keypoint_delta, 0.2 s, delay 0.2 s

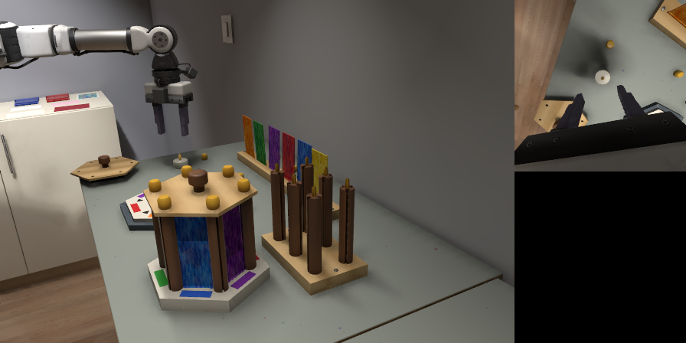R -230 286 1082, -1 100 -1, 92 0 -39, 60. Base. Camera 388, -2 35 93, 100 5 0

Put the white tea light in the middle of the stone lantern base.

R509543503496499487504500513 B500500500
